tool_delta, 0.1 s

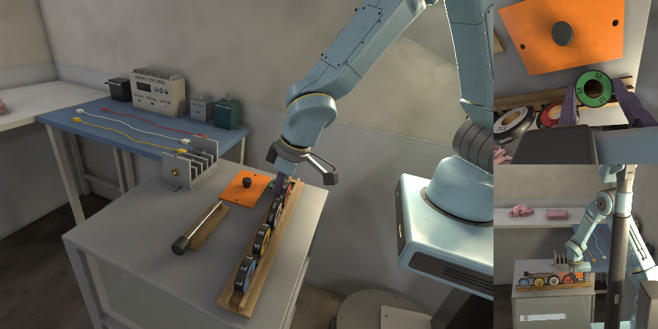R 92 329 488, -18 98 7, 37 0 93, 48. Base. Camera 356, 4 49 87, 100 -8 0

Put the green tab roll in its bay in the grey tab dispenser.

R509497481499494499494 B500500500
